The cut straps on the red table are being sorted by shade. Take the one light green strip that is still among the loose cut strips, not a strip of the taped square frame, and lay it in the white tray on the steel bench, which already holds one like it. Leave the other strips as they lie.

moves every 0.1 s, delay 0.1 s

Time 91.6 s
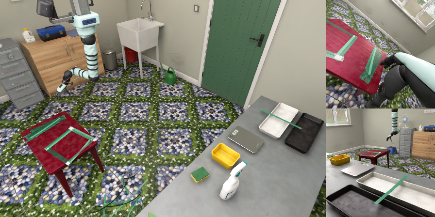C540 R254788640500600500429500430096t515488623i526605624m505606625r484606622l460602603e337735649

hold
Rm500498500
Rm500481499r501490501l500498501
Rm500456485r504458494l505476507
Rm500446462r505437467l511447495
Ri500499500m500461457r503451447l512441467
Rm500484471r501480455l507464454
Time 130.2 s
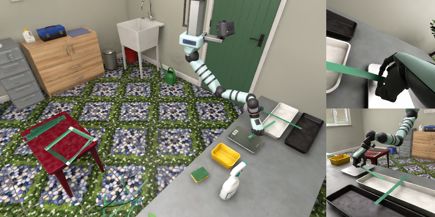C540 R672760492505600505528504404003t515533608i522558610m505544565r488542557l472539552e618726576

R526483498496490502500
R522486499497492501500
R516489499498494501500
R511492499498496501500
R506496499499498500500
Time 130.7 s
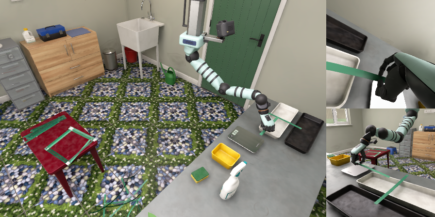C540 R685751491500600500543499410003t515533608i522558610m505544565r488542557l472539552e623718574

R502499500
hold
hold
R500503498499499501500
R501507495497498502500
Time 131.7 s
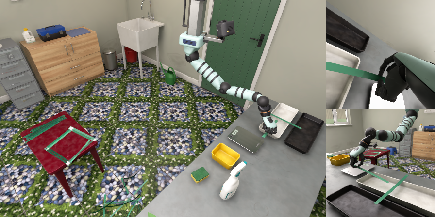C540 R688755488496600494547496412003t515533608i522558610m505544565r488542557l472539552e624717575

R516513517
R517510517500500499500
R518507518
R518506518501500499500
R518505518
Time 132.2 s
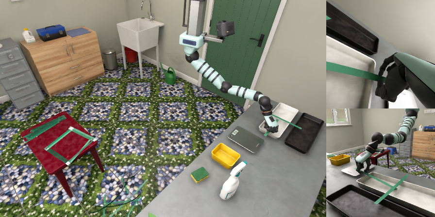C540 R697761498496600494548496412003t515533608i522558610m505544565r488542557l472539552e628718580

R518505518
R518505518501500499500
R518504518
R518504518500500500500
R519503519
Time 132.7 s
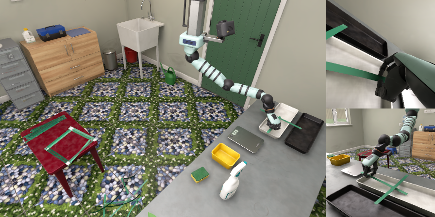C540 R707764508498600495548497412003t515533608i522558610m505544565r488542557l472539552e633716585

R519503519
R518506518501500499500
R517508517503500497500
R515511516504500496500
R514512514504500495500
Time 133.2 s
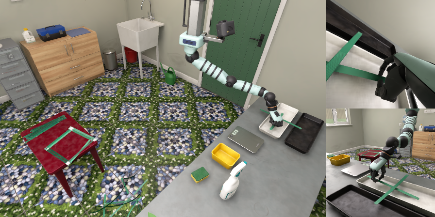C540 R718767519499600497547498412003t515533608i522558610m505544565r488542557l472539552e638711590

R510511510504500495500
R505510505504500496500
R501507501503500497500
R501505500502500498500
R501503500502500499500
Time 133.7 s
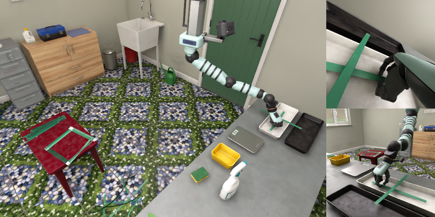C540 R722773523507600504547500412003t515533608i522558610m505544565r488542557l472539552e637713590

R501501500501500499500
R500500500
hold
hold
hold
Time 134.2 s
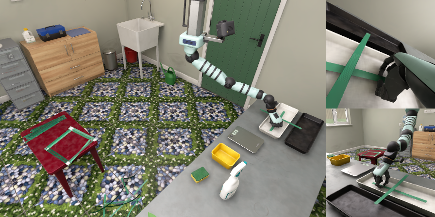C540 R723773524508600505547501412003t515533608i522558610m505544565r488542557l472539552e636714589

Ri500497499
R500499500t500501500i500499500
Rt500499500i500501500
R500496500
R499489499t500498500i500501500
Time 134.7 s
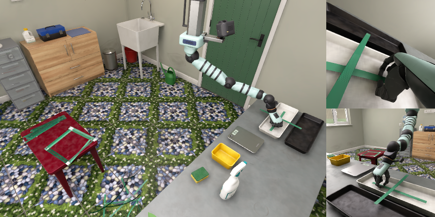C540 R723773524508600505547501412004t515533609i522558610m505544565r488542557l472539552e636714589

R498480498i500502500
R497471496499500501500t500497500i500504500
R495465495498500502500t500494500i501507500m500499503r500499502l500499502
R494463494498500503500t500491500i501509500m500499505r500499505l500499504
R493463493498500504500t500490501i501511500m500500506r500499506l500499505
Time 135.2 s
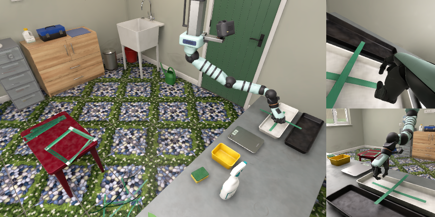C540 R721759522507600503547500412012t515527608i522564610m505544567r488541559l473539553e637713590

R494467493497500504500t501492500i501510500m500500506r500499505l500499504
R495473495497500503500r500499503l500499503
R496480497498500502500r500500502l500500502
R497486497499500502500t500499500m500500501
R499492498r500500501
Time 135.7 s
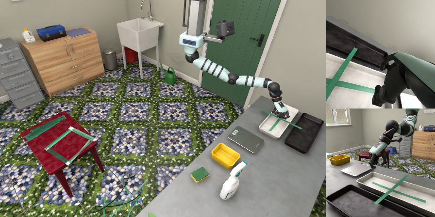C540 R718744519502600499547498412027t516518609i524576610m505543574r489540565l473538559e641704589

hold
hold
hold
R500500500
hold
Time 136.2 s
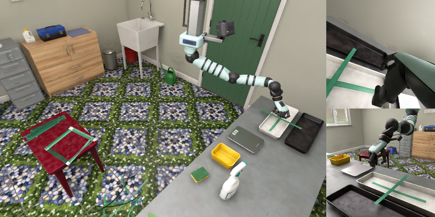C540 R718742518501600499547499412027t516517609i524576610m505543574r489540566l473538559e642701589

hold
hold
hold
hold
hold
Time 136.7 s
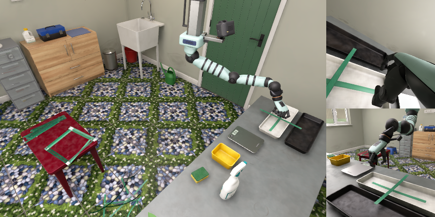C540 R717742518501600499547499412027t516517609i524576610m505543574r489540566l473538559e642701589

done
